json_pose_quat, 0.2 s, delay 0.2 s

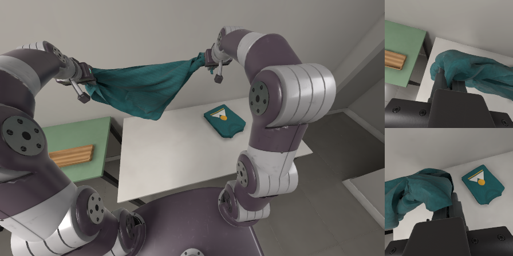R 576 -236 1544, 70 -4 -71, -6 -100 0, 8. L 575 265 1544, 70 7 -71, 10 -100 0, 11. Base. Camera 16 -17 1860, 60 -14 -79, -23 -97 0
{"right": {"position": [0.576, -0.236, 1.544], "rotation": [0.010, 0.925, -0.030, 0.378], "gripper": 0.008}, "left": {"position": [0.575, 0.265, 1.544], "rotation": [0.020, -0.923, -0.046, -0.381], "gripper": 0.011}, "base": [0.000, 0.000, 0.000]}

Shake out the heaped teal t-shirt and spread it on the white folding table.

{"right": {"position": [0.576, -0.248, 1.545], "rotation": [0.014, 0.924, -0.038, 0.381], "gripper": 0.004}, "left": {"position": [0.575, 0.276, 1.544], "rotation": [0.024, -0.923, -0.056, -0.379], "gripper": 0.006}}
